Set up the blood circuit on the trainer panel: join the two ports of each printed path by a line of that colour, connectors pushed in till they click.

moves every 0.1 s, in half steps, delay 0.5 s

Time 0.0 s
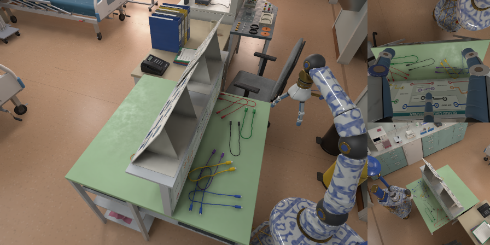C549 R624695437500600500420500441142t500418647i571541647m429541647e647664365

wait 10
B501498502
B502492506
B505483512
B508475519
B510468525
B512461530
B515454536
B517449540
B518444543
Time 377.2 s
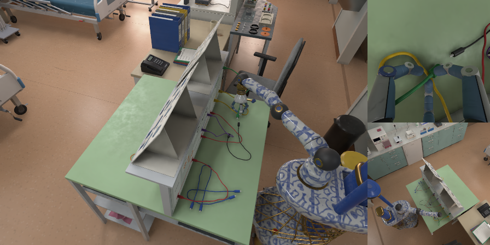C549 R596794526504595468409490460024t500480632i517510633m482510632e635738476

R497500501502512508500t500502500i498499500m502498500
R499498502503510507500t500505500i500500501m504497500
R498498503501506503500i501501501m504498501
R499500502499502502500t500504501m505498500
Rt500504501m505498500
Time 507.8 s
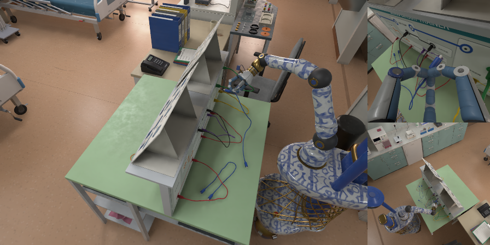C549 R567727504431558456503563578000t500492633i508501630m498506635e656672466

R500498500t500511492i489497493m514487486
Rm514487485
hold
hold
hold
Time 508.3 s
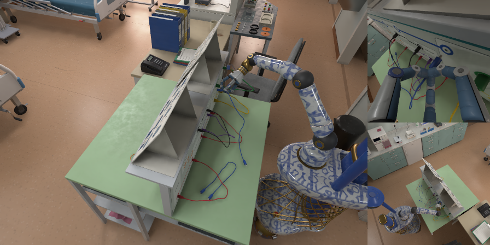C549 R559734513433557453505567574000t500492633i508501630m498506635e647683477

hold
hold
R496500502
R493500503501500503500
R492500502
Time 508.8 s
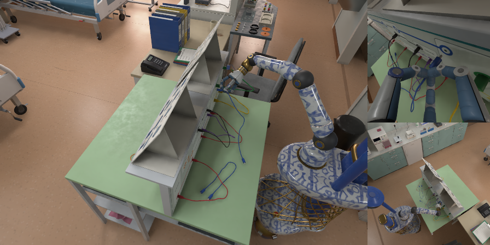C549 R559734513432557453505566575000t500492633i508501631m498506635e647683477

R493500503
R492500505
R493500503501502503500
R495500501
R495498501500500500500
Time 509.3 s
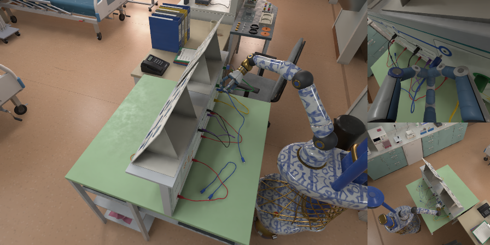C549 R558734514432557454504566575000t500492633i508501631m498506635e647684478

R493500503
R493500503501502503500
R495500501502510508500i488497492m515486485
R495500501504516512500t500513491i487496491m516485483
R493500503505518515500t500514489i485495489m518485480
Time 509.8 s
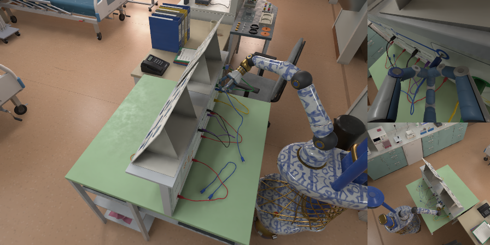C549 R556734515431556454504566575000t500492633i508501631m498506635e646685478

R493500503507520516500t500515488i484495488m519484479
R498500499499494495500
hold
hold
Ri484494488
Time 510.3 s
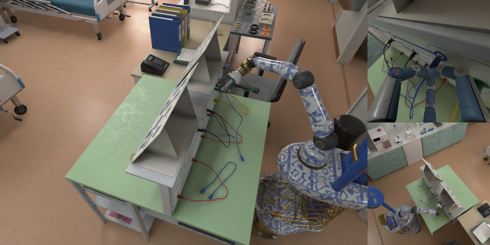C549 R555734515425553459505565576000t500492633i508501631m498506635e648682477

R498500499
hold
R498500499501504503500
R498498499502510508500
R498498499504516512500
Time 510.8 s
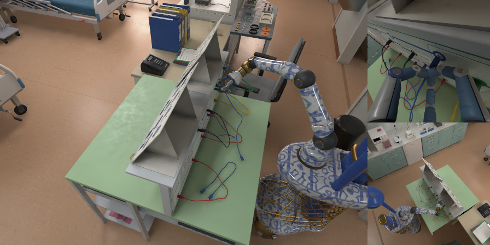C549 R555734515425553460505565576000t500493633i508501631m498507635e648682476

R500498500505518515500
R497498501504514512500
R493500503t500513490i485495489m518484481
R491500504t500514489i485495488m518484480
R487500506m519483479
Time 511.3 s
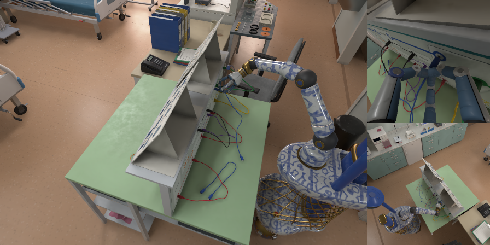C549 R554734515422551463506565576000t500493633i508501631m498507635e650680475

R484500504
R482502503500502500500
R479502504i484494488
R476502504
R472504504
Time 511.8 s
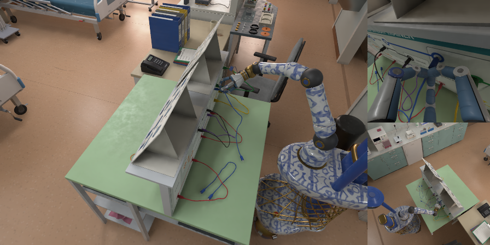C549 R554734515415545472508563577000t500492633i508501631m498507635e653677472

R469504505t500515489
R467504504
R495504501500500500500
R493504500
hold
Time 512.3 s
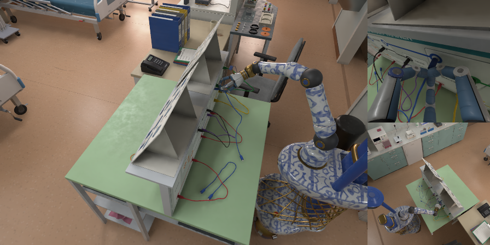C549 R554733516415546473509563577000t500492633i508501631m497507635e652677472

hold
Ri484495487
hold
Rm520484478
R494500499t500512490i487496489m517486481
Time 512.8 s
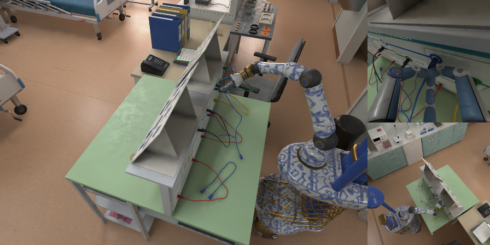C549 R553734516416546472509563577000t500492633i508501631m497507636e652677472

R497500498t500502495i496501496m505494490
R502498497t500492499i506506501m491502496
R507498497t500489500i509508502m487504497
R512498496t500488501i508508503m486504499
R515498498t500494501m489503501
R521494501502498501500t500499500m496500501
R529490501503498499500
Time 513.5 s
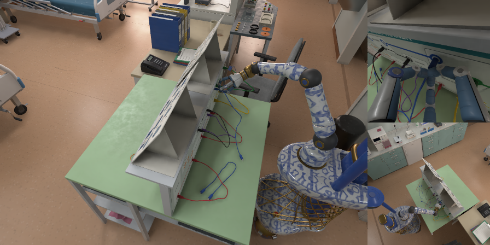C549 R553734516415546472509563577000t500492633i508501630m497507635e652677472

R540492491511492497500
R550496479522482494500
R551504465530472492500
R540514456536466491500
R530520450537464492500
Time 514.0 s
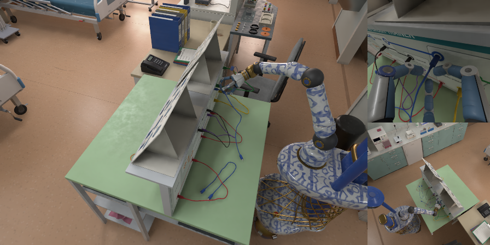C549 R556733515415545472508563578023t500480633i516509632m483510632e654676471

R527522446537462492500
R529520448537460492500
R528520449536460491500
R528520449535460493500
R526520448534458494500
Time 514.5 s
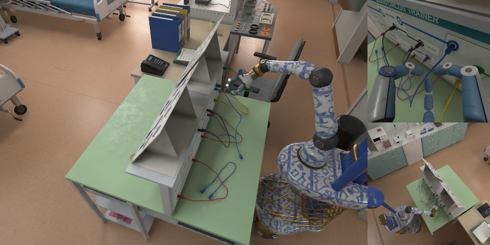C549 R568734508423556468495544590022t500481632i516509632m483509633e659670465

R526520448532456493500
R526520448530456492500
R527520451529458494500
R527520451529456494500
R525518454526458495500
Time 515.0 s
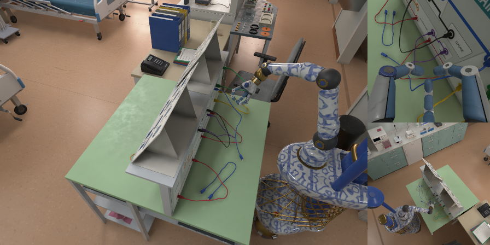C549 R577740494439572466462512592022t500481632i516509632m483509633e663666456

R521516457522462494500
R520516463519466495500
R516512470516472496500
R514510476511478497500
R512508479508482498500
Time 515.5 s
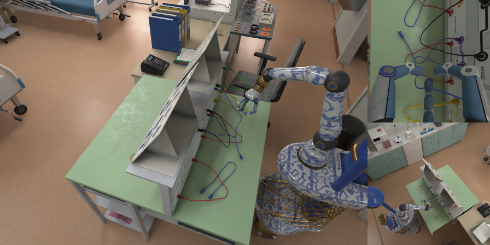C549 R585747480457584467427489568022t500481632i516509632m483509633e667663448

R509506482508484498500
R507506485507486497500
R505504491504490498500
R502500497503496499500
R500498500
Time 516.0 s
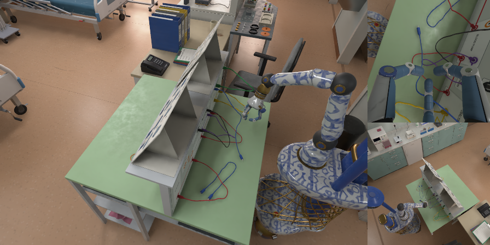C549 R591751471469591472411482541022t500481632i516509632m483509633e670661443

hold
hold
R499504497500496500500
R497512493499492502500
R495520490496486502500
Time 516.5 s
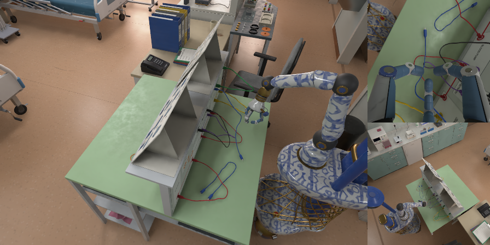C549 R593752468473593473406481530022t500481632i516509632m483509633e671661441

R492526486496480502500
R491532483496474502500
R490538478495470504500
R491544476495468504500
R492544474493466503500
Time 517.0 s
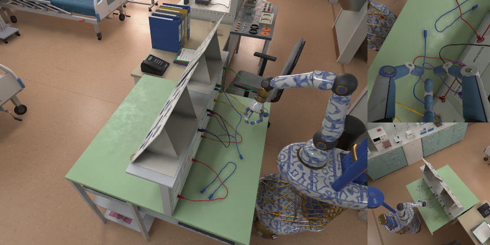C549 R592754467473592472405481526022t500481632i516509632m483509633e670661442

R495544474493466503500
R498544473493466503500
R499544471493466503500
R496544472493466503500
R493546473493468500500
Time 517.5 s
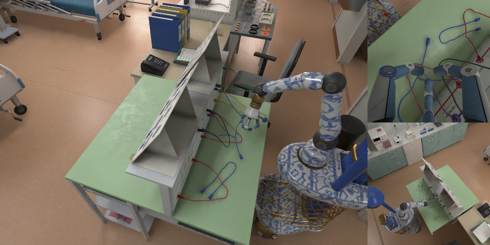C549 R590764461480590461402479500022t500481632i516509632m483509633e663664448

R490548473493468500500
R482552475495468501500
R476554478495470501500
R476552481496476500500
R487548483498484499500
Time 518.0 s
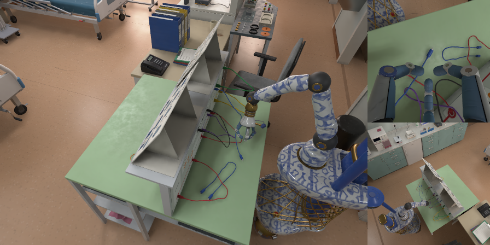C549 R589778451494586450409475467022t500481632i516509632m483509633e650671457

R496532488497492501500
R500512496
hold
hold
hold
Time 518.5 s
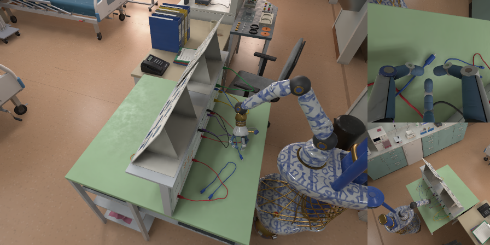C549 R585791446507584446419473448022t500481632i516509632m483509633e638681463

R501502498
R503504495
R502504492
R502504492
R504504493
R504504493
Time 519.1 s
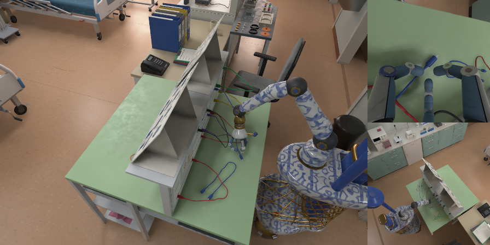C549 R585794445508583445420472447022t500481632i516509632m483509633e635684465

R502504492503500499500
R501504494
R503506495500500500500
R502506497
R500506500
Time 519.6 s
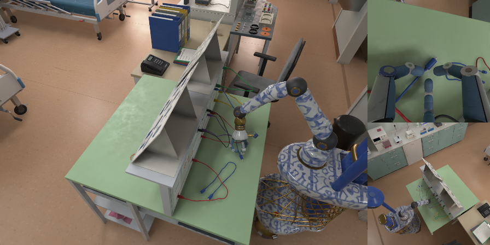C549 R585795443508583445420472447022t500481632i516509632m483509633e635684464

R500506500
R500506500
R500504500
R500504500
R500506500
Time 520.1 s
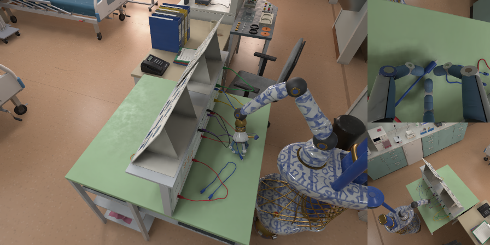C549 R586797441508583446420473446022t500481632i516509632m483509633e635684464

R500506500
R500504500
R500504500
R500506500t500501500m501500500
R500500500t500505500i496498500m504498500
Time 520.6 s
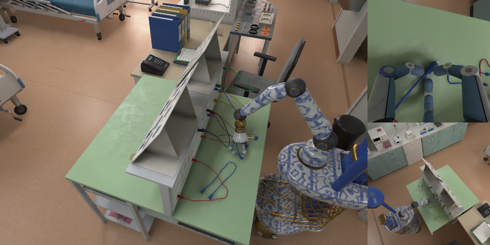C549 R586798441508583446420473446022t500481632i516509632m483509633e634685464

hold
Rt500504500i496498500m504497500
Rt500504500i500500501m504497500
Rt500504500i501500500m504497500
Rm504498500
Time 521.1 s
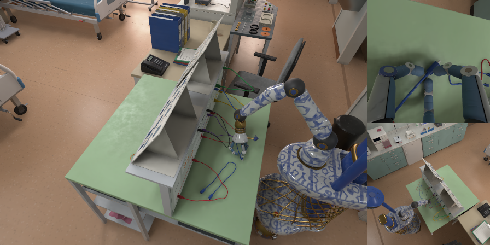C549 R586799441508584446420473446022t500482632i516509632m484510632e633685465

R502500501t500499500m505498500
R502502501t500500499i498499499m502499499
R500504500t500502498i495497497m504498497
R500504500t500504498i494497497m503498496
hold
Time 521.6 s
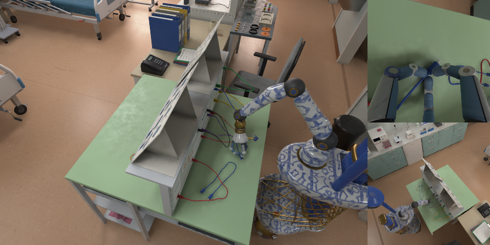C549 R586799441508583446420473446011t500488632i514508633m489506633e633685465

hold
hold
hold
hold
R500496500
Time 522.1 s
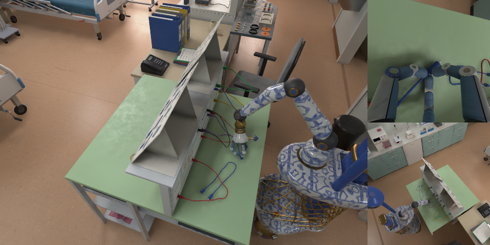C549 R586800442508583445420473446008t500489632i513508631m492505632e633685465

R500490500
R501484498m504497497
R500480500
R500476500t500502499i500500501m502497498
R500474500
R500482500i500500501m503497498
Rt500503499i499499500
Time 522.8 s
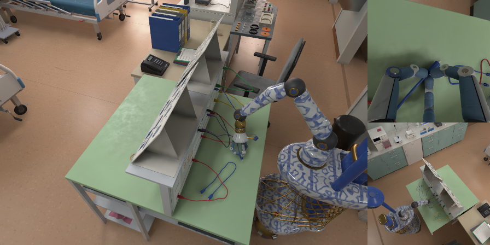C549 R586799442508583446420473446006t500490632i511506630m492506632e634685465

R500500500
Rt500502499
Ri501501501m502497498
hold
hold
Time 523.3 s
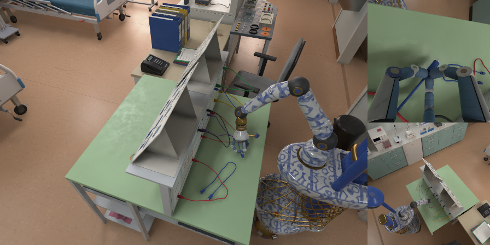C549 R586793442508584446420473446004t500490632i509505630m492506632e636682463

hold
hold
R512482496498504499500t500503498i499499499m504496497
R526466492498510496500t500506497i495497497m507494494
R541460485498512496500t500509495i491495494m511492491
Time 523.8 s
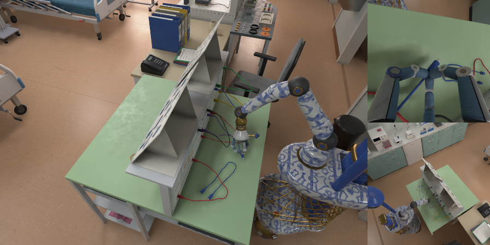C549 R586793442508584446420473446004t500490632i509505630m492506632e636682463

R548458482498514496500t500508495i493496496m510492492
R532446489495522492500t500509494i493496495m512491490
R509438496493530489500t500510493i491495493m514489488
R488442504489536487500t500512492i490494492m516488486
R474450512488540486500t500513491i488493490m517487484
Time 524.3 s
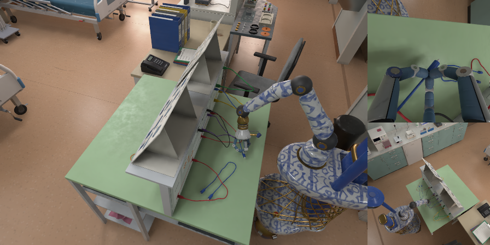C549 R589789441507583445418473450003t500491632i508505630m493506632e640679462

R465458516488542486500
R460464516487542487500t500512491i489494491m515488485
R455466517487542487500i488493490m517487484
R451470520485542486500t500513490m517487483
R447470519484544488500
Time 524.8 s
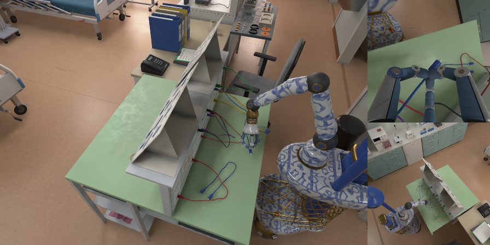C549 R594775439499580440406478473000t500492632i506504629m494507633e652670455

R447470519484542488500i487493489
R451470520484542488500
R455470517483542490500
R464470513482542491500
R469470512482542491500
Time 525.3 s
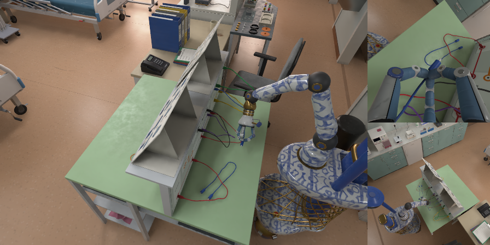C549 R582764443484574434401491514000t500492632i506503630m494507633e652670456

R472470511482542491500
R476470509480542490500
R479470508479540492500
R479468508479540492500
R479468508478540494500t500510493i491495493m513489488
